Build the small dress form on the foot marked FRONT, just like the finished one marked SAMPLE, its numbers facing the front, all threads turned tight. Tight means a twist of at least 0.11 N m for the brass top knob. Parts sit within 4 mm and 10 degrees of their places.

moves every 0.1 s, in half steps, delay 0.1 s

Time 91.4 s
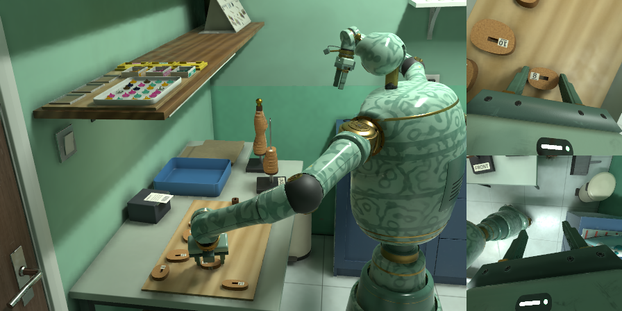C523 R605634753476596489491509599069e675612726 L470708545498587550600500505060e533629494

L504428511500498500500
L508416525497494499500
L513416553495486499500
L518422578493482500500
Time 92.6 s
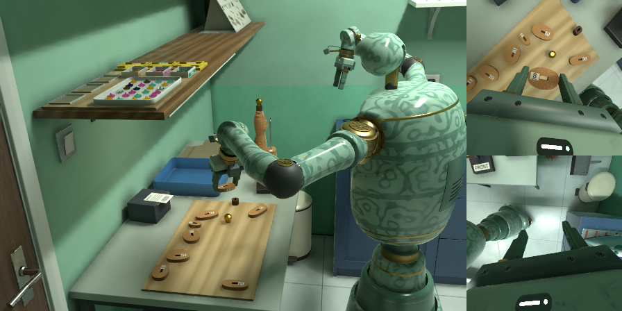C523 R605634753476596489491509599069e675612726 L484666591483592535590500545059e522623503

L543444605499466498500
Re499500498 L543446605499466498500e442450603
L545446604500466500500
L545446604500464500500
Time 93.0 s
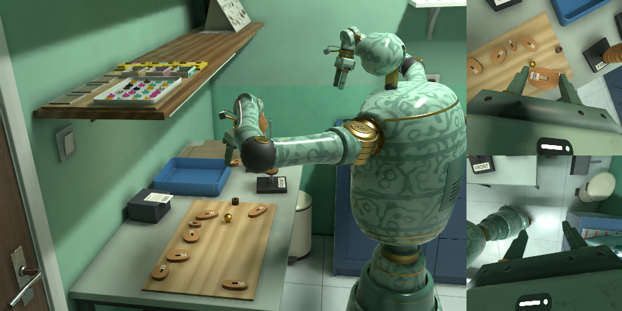C523 R605634753476596489491509599069e675612726 L493654613476593528576500565059e509615523

L546448603503462501500
L549448603504462502500
L551448602503462505500
L551450602504462507500
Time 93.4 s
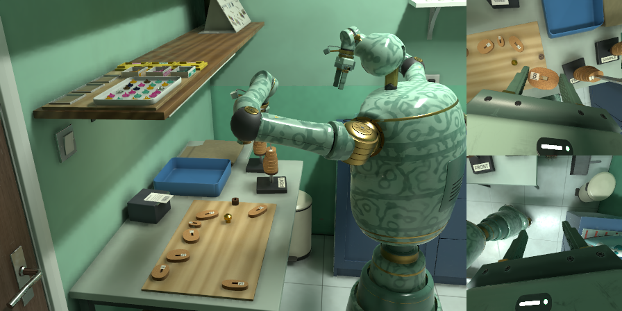C523 R605634753476596489491509599069e675612726 L503643634468593521556500583059e503603549

L554452603505460509500
L556454604505460509500
L558460603504460511500
L558468598504460511500
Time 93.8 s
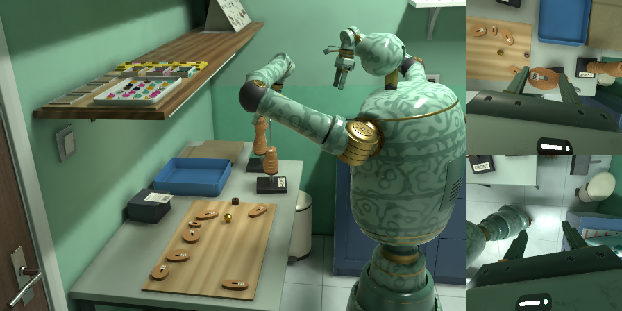C523 R605634753476596489491509599069e675612726 L514634656459590512529500596059e509592578

L550482582504466511500
L538498561503474510500
L520518534501486506500
L509530516501494502500
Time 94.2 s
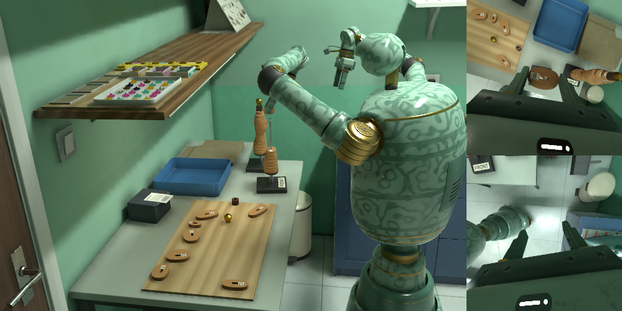C523 R605634753476596489491509599069e675612726 L524631672450587503507500600059e524587601

L502528503
L500518500
L500508500
hold
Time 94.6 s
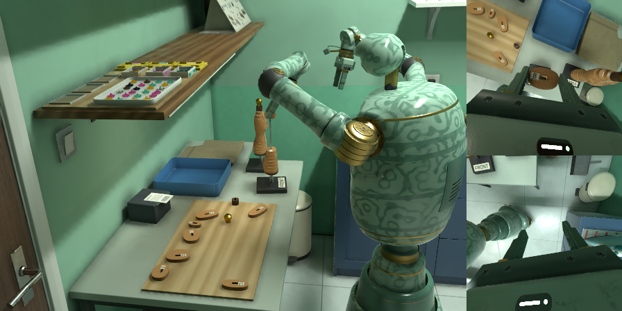C523 R605634753476596489491509599069e675612726 L524636673450587503505500600059e524590604

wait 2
L503502501
L504504502
L504512502
L502520499
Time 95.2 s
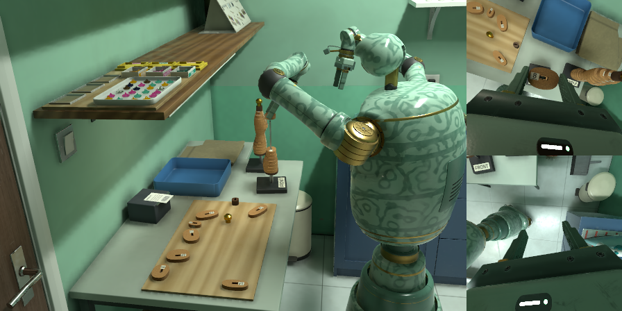C523 R605634753476596489491509599069e675612726 L524637673450587503505500600059e524590605

L501526497
L499528498501500502500
L500534500502500511500
L500540500502500522500
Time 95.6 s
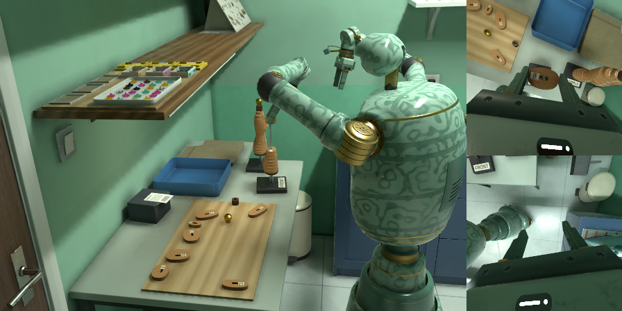C523 R605634753476596489491509599069e675612726 L524642673450586503505500600059e523593605

L502556499501500537500e523504528
L502572499501500546500e542502545
L500584500501500530500e532514539
L500586500
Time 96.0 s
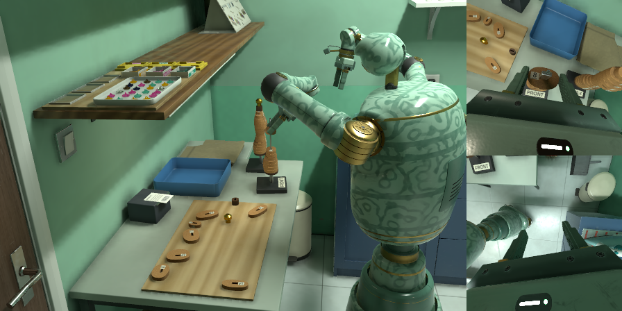C523 R605634753476596489491509599069e675612726 L524654673431572503505500600060e528595611

L500566500501500495500
L500544500501500495513
L500520500
hold
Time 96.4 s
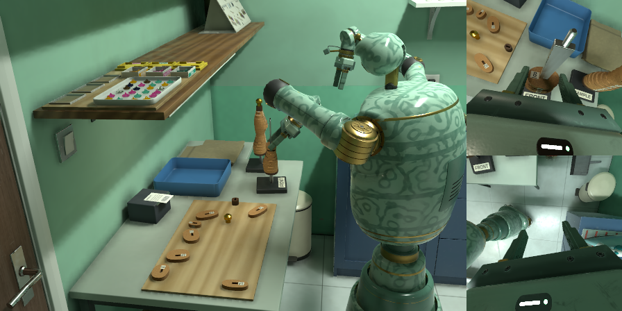C523 R605634753476596489491509599069e675612726 L524668673429570504505500600060e528601615

L499498498
hold
hold
hold
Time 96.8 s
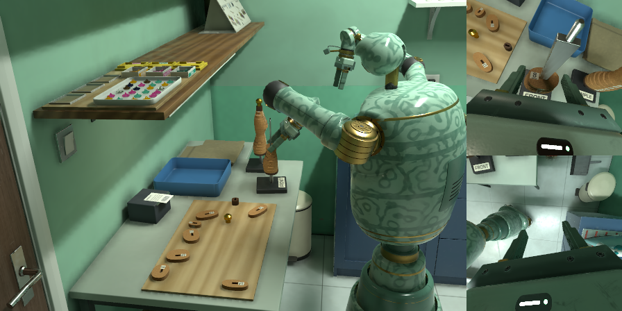C523 R605634753476596489491509599069e675612726 L524669673429570504505500600073e528602615

L521482500
L543466498
L560452492
L563450481499498498500
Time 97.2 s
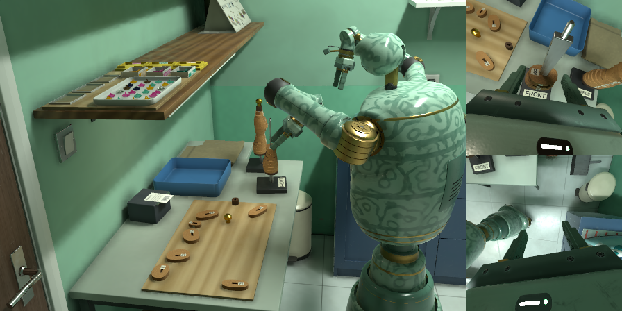C523 R605634753476596489491509599069e675612726 L528666673429570504505500600073e530600615

L545462458500492496500
L517482430500486496500
L481498404500478496500
L456508389500470493500
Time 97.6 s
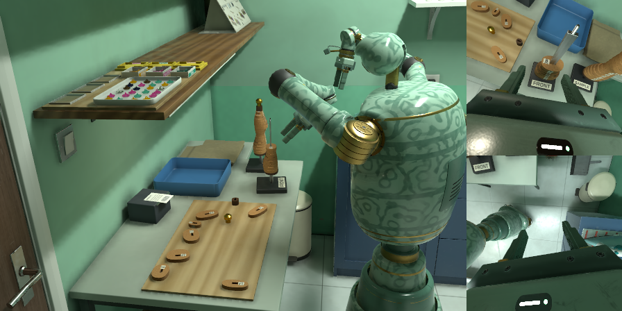C523 R606634753476596489491510599069e675612726 L537658665430572500500500600073e532593613

L436516387500466493500
L425520391500464493497
L419522397500464493500
L415524399500464493500
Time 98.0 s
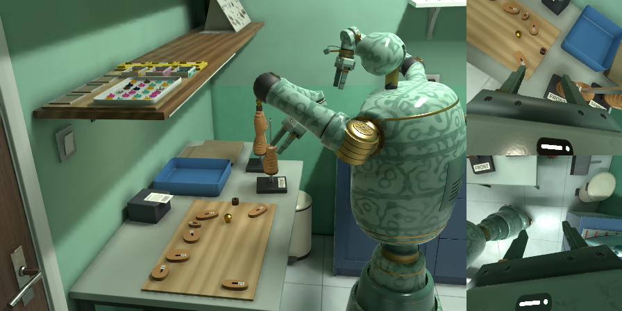C523 R605634753476596489491510599069e675612726 L526661643435575486478499598071e519593599

L411526399500464493500
L409528400501464495500
L410528402501464495500
L413528403501466495496
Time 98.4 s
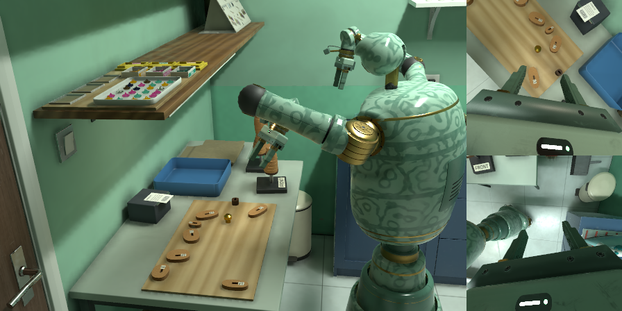C523 R605634753476596489491510599069e675612726 L507666623444578472455499589070e507597578

L413526403502466496500
L413526403502466496500
L413526403502466496500
L414528402503466498500
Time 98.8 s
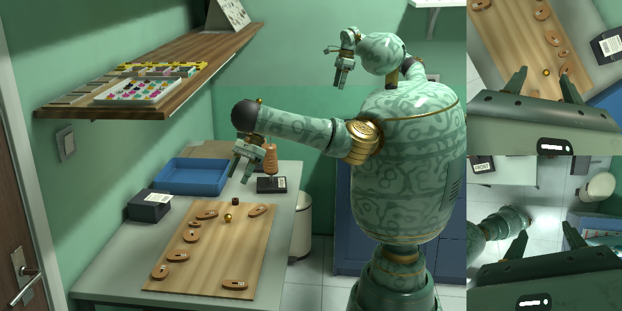C523 R605634753476596489491510599069e675612726 L489671603456581461434500575066e503602557

L416528401503468498500
L416528401503468498496
L415528399503468498500
L417528398503470498500
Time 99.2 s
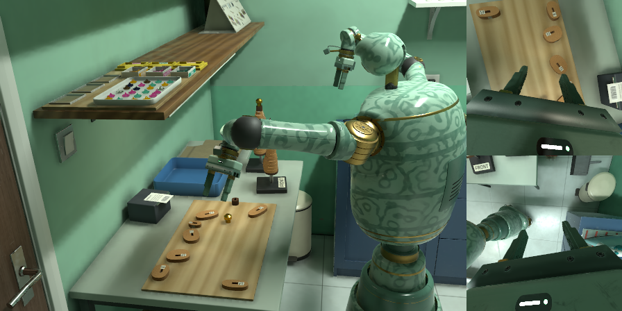C523 R605634753476596489491509599069e675612726 L472677584468583455418500558062e503608541

L419528397504470500500
L421528398503470501500
L422530395503472501500
L425532396503474501500
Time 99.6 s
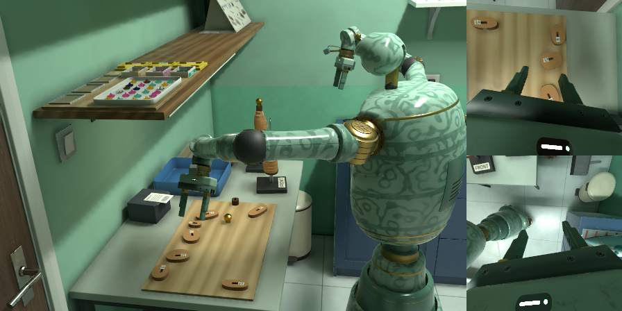C523 R605634753476596489491509599069e675612726 L455683563480585452408500538062e504614533

L427538395503474501500
L432542401501476502500
L445548419501480502500
L462554439501486502500
